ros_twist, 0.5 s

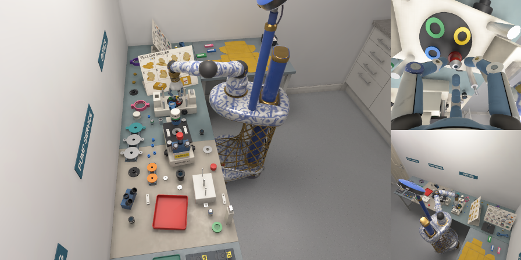R 440 96 926, -8 1 -100, -99 -11 8, 38, tips 0 -27 146, 23 14 146, -23 14 146. Base. Camera 38 1373 2093, 14 -65 -75, -98 -22 0

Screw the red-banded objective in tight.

twist: {linear: {x: 0.000, y: 0.000, z: 0.007}, angular: {x: 0.18, y: -0.03, z: 2.10}}
gripper: {position: 0.038}
thumb: {thumb_x: 0.000, thumb_y: 0.000, thumb_z: 0.000}
index: {index_x: 0.000, index_y: 0.000, index_z: 0.000}
middle: {middle_x: 0.000, middle_y: 0.000, middle_z: 0.000}
cmd_vel: {linear: {x: 0.000, y: 0.000}, angular: {z: 0.000}}
